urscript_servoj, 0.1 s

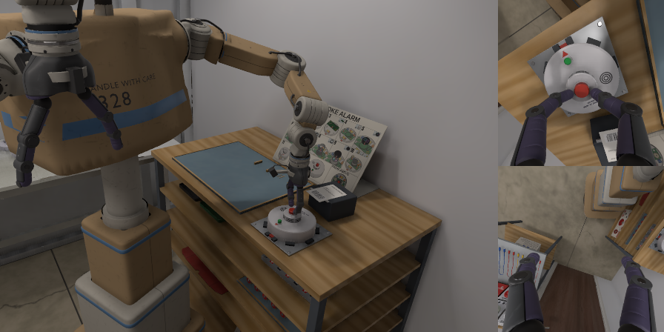R joints 151 41 -115 122 -84 46 73, 291 -289 464, 0 0 -100, 0 100 0, 126, tips 0 -74 146, 0 74 147. L joints 70 44 -95 90 -71 -14 89, 370 331 88, 0 0 -100, -71 70 0, 25, tips 0 23 145, 0 -19 145. Torso joints 679. Base. Camera 761 -565 707, -47 76 -45, 83 55 5
servoj([2.6314, 0.7168, -2.0031, 2.1224, -1.4581, 0.8107, 1.2783]) # right
rq_move(0) # right
set_thumb([0.000, -0.074, 0.146]) # right
set_index([0.000, 0.074, 0.147]) # right
servoj([1.2287, 0.7726, -1.6610, 1.5645, -1.2321, -0.2443, 1.5512]) # left
rq_move(204) # left
set_thumb([0.000, 0.023, 0.145]) # left
set_index([0.000, -0.019, 0.145]) # left
set_torso([0.679])
set_base([0.000, 0.000, 0.0000])

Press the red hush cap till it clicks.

servoj([1.2282, 0.7745, -1.6607, 1.5657, -1.2305, -0.2444, 1.5500]) # left
rq_move(144) # left
set_thumb([0.000, 0.036, 0.146]) # left
set_index([0.000, -0.035, 0.146]) # left
